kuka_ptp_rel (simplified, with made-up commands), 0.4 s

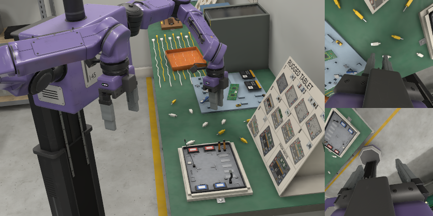R joints 153 66 48 128 -26 -110 89, 370 -248 333, 0 0 -100, 0 -100 0, 94. L joints 68 86 90 127 -80 -87 58, 369 331 80, 0 0 -100, -20 -98 0, 24. Torso joints 813. Base. Camera 1003 -1065 882, -47 75 -46, 87 49 -8

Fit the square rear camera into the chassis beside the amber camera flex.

R: PTP_REL {A1 -0.16, A2 -0.01, A3 -0.02, A4 0.03, A5 -0.21, A6 0.16, A7 -0.06}
L: PTP_REL {A1 -2.60, A2 16.87, A3 -1.08, A4 -2.67, A5 1.99, A6 8.42, A7 -10.62}
SET_torso({t1 0.9})
